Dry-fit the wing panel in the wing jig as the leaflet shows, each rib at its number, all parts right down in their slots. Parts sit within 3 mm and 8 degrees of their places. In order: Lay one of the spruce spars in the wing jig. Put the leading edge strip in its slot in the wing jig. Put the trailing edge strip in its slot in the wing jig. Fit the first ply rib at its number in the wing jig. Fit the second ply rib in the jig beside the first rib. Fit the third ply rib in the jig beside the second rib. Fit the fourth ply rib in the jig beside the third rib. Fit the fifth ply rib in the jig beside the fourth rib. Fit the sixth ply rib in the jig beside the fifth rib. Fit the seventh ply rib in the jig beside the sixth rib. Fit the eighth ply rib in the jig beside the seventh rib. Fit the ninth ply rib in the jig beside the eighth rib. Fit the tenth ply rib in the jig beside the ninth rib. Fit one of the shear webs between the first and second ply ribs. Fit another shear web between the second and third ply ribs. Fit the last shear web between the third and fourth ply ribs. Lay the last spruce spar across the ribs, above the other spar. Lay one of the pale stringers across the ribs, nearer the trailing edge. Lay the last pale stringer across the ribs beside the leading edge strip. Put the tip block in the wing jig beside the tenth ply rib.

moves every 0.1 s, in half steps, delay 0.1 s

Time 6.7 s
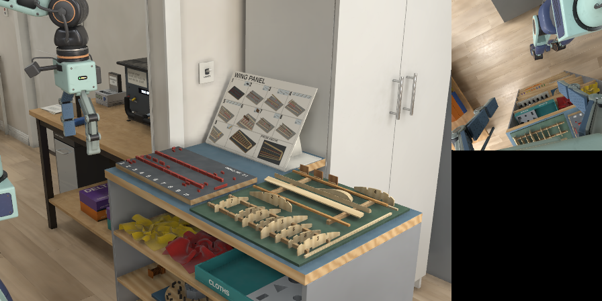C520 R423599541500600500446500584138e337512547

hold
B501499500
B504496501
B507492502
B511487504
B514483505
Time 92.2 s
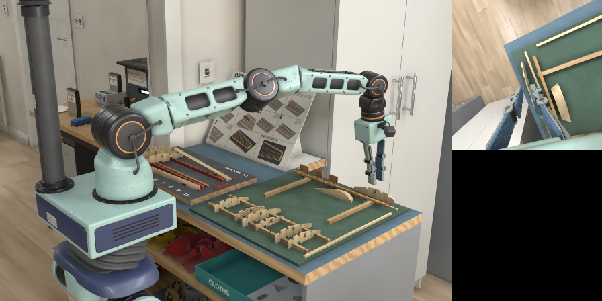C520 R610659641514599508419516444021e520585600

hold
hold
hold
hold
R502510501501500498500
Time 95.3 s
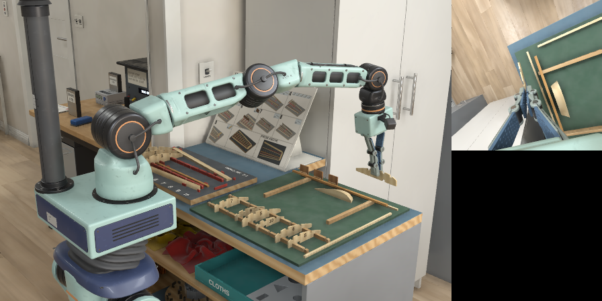C520 R610651641515598508419517444002e519581600

hold
R489488504500504500500e487480518
R475476511502506501500
R450472523501510503500
R423480529498514504500
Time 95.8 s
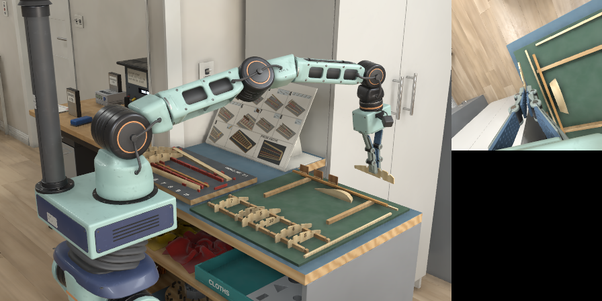C520 R606648643515598509417517447002e512572606

R407486535498518504500
R400490541500522504500
R399496540500524504500e422450546
R399498540499524506500
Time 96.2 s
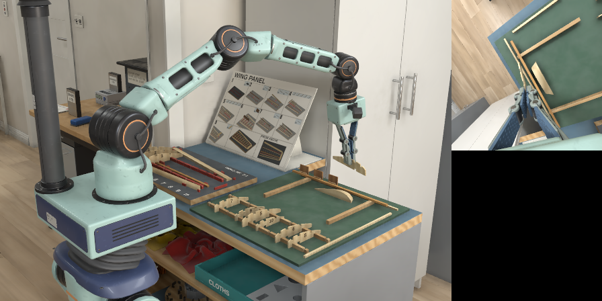C520 R586645652514599508410516460002e494555617

R400498541499524506500
R403498540501526507500
R401500539501528507500
R402498541499528506500e428482524
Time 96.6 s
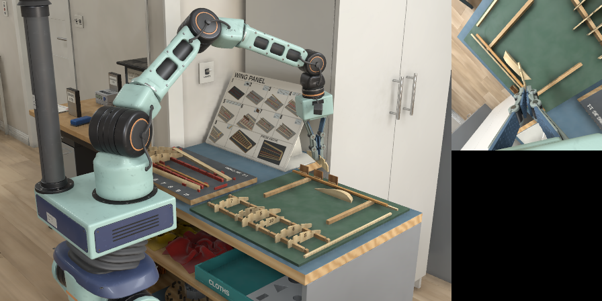C520 R561645661511599506402512481002e478548622

R400498542499528506500e428486524
R400500542499530506500e430488519
R400500541500530504500e432488513
R400500541500530504500e433492512
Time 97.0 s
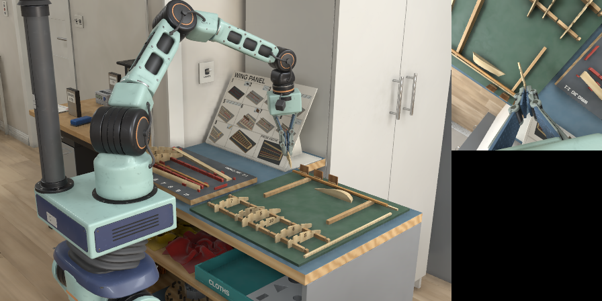C520 R541645670508600504400508501002e462544626

R403500540499530506500e438496511
R402500541499530506500e439500510
R402502541500530504500e439502508
R400500541500530504500e440502506
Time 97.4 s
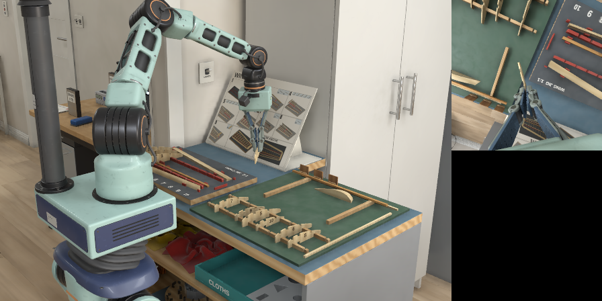C520 R517645680506600503404505527002e447544628

R398500542499530506500e442504507
R402502541498528505500e447510507
R401504543498528504500e447512505
R400504542500528504500e446512502
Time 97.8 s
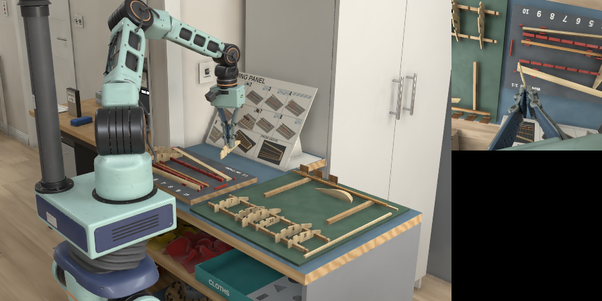C520 R497645687503600501411502545002e434545630

R400500541500526504500
R402500541498524504500
R402504541498524504500
R402506541500522504500
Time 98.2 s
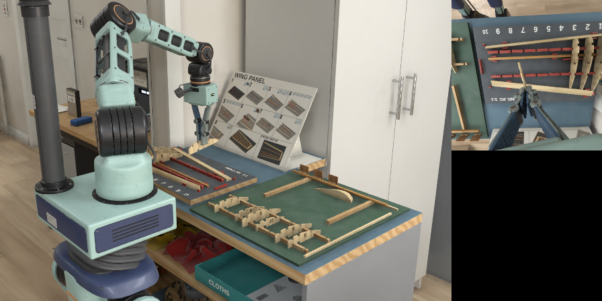C520 R475646697501600499421501562002e424549630

R402510541501520503500e454528505
R408520538499518502500e458534510
R432540529499514502500e475534511
R464556517499508502500e488532512
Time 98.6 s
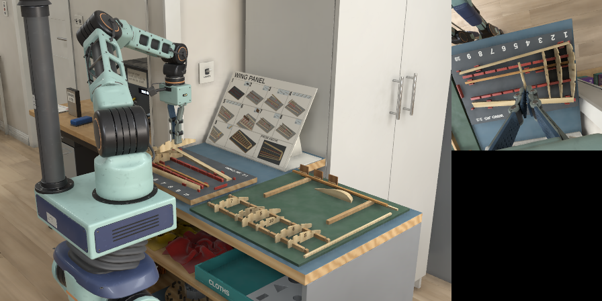C520 R453651705499600498432501574002e416556632

R487550505501504503500e495524511
R497534501
R500516500
R503506499
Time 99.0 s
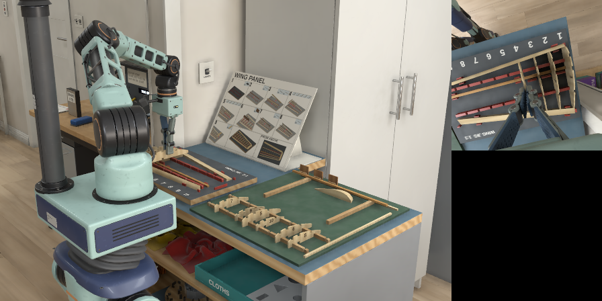C520 R451658706498600499434500575002e415559633

hold
hold
hold
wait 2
R500508500
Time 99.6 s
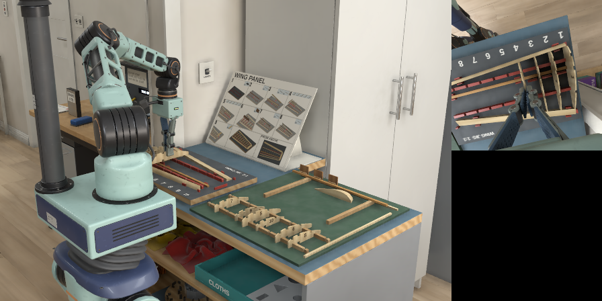C520 R451659706498600499434500575002e415560633

R500516500
R500520500
R500518500
R500514500
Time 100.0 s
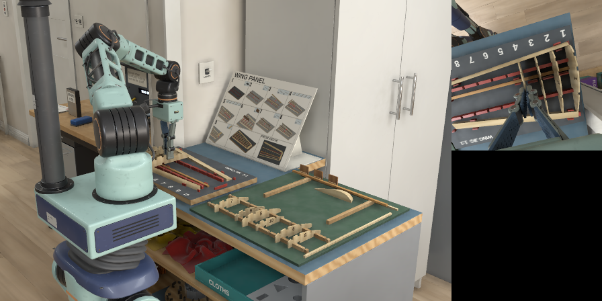C520 R451663706498600499434500575002e415561634

R500510500
hold
hold
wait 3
R500500500500500500514
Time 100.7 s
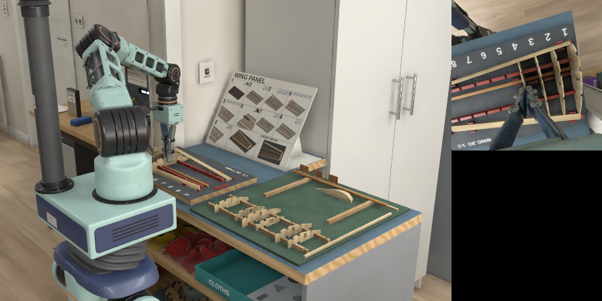C520 R451664706498600499434500575002e415562635

R500500500500500500506
hold
hold
hold
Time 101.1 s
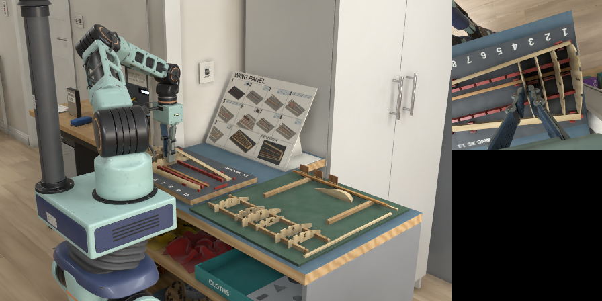C520 R451664706498600499434500575012e415562635

hold
R500490500
R502476501
R503452499
R507436490
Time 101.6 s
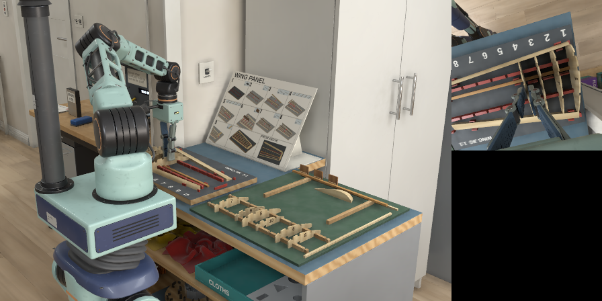C520 R451660706498600499434500575012e416559633

R527444460e496454474
R548464432500500500509e497448468
R559482419e505448469
R564492412e511452472
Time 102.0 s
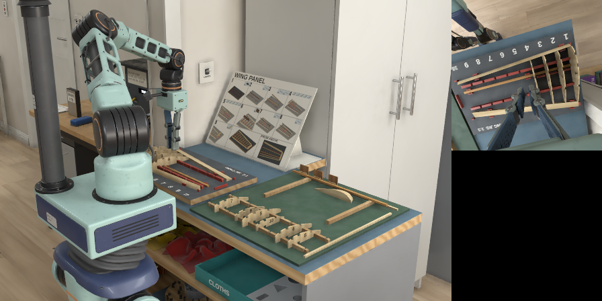C520 R460650694498600500434499575021e416547627

R562498412e514458473
R561500413e518462475
R562500412e521464477
R561498413499500497500e523468478
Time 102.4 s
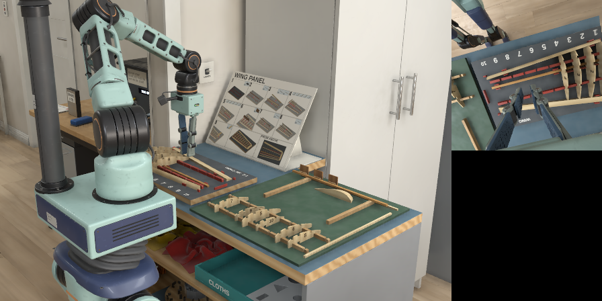C520 R474649674498600500434499575021e420538621

R561500413e527470479
R561500413e531472481
R563500414e534474483
R561500413e536478483
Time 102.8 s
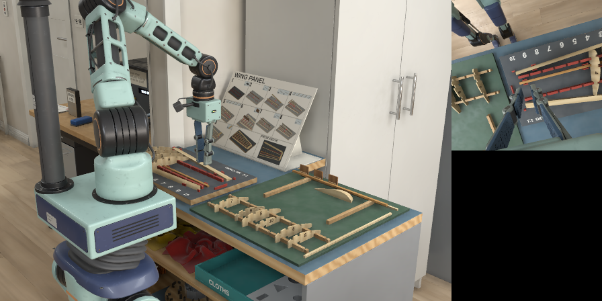C520 R487649657499600500434499575021e427531616

R560498415e538480484
R561498413e540480485
R561500413e543482487
R561500413e545486487
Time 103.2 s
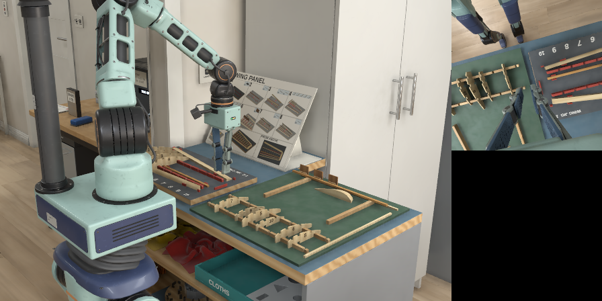C520 R502649636499600500434499575021e437526612

R561500413501500498500e548488486
R561502413
R561506413
R559512417
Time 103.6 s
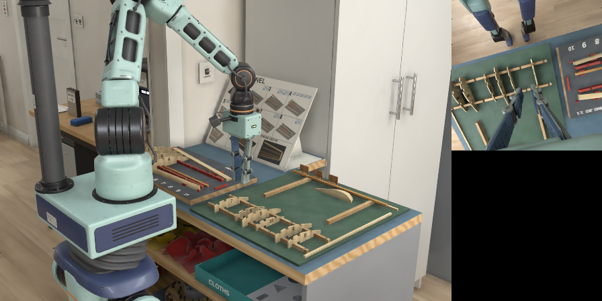C520 R514650619500600501434499575021e449524609

R547528436e554514507
R531542457
R516540479
R505526494
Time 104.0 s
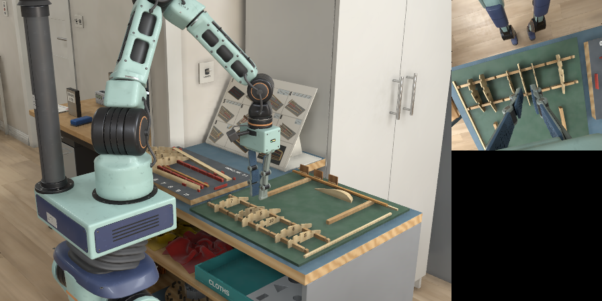C520 R524657606500600501434499575021e460527611

R498512499
R497504501
hold
hold
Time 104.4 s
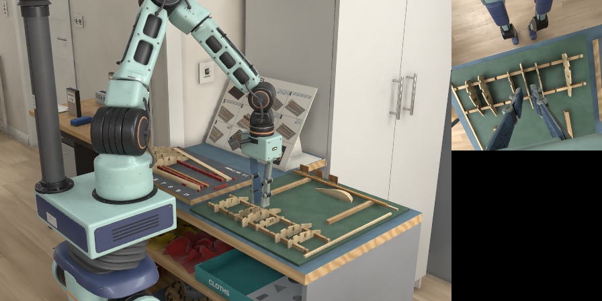C520 R523659606500600501434499575021e461528611

hold
R500512500
R500524500500502500500
R499532502
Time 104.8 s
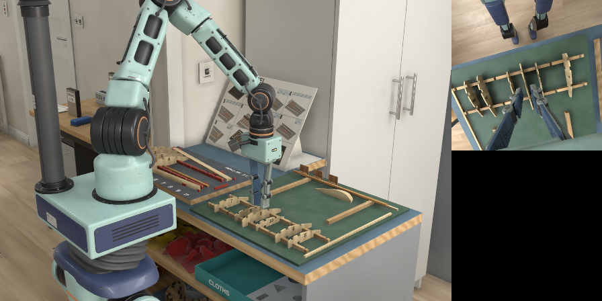C520 R523662606500600501434500575021e462529612

R500534500
R500528500
R500518500
hold
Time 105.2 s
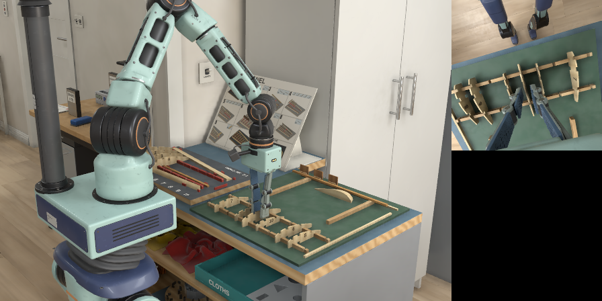C520 R523668606500600501434500575021e466532614

hold
hold
R500500500500500500479
hold
hold
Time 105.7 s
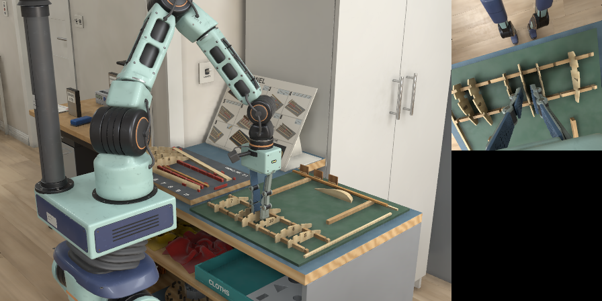C520 R523668606500600501434500575017e466532614

hold
hold
hold
R499492502
